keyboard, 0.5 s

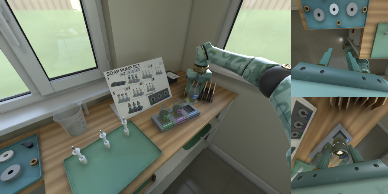R 269 378 557, -1 100 0, 100 1 -5, 57. L -495 325 33, -1 100 0, 91 1 40, 46. Base. Head -24 37. Camera 551, 0 60 80, 100 0 0

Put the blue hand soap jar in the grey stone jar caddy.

R> d2 f42 w2 q1 x10
